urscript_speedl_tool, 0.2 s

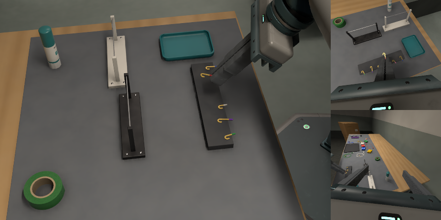R -187 383 821, -27 43 -86, -94 6 32, 128. L 79 585 586, -53 84 12, 12 -7 99, 2. Camera 647, -2 76 65, 100 3 0

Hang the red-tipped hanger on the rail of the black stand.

speedl(in_tool([0.000, 0.000, 0.000, 0.00, 0.00, 0.00]), a=5) # right
rq_move(0) # right
speedl(in_tool([0.081, -0.046, 0.015, -0.44, 0.44, 0.36]), a=5) # left
rq_move(244) # left
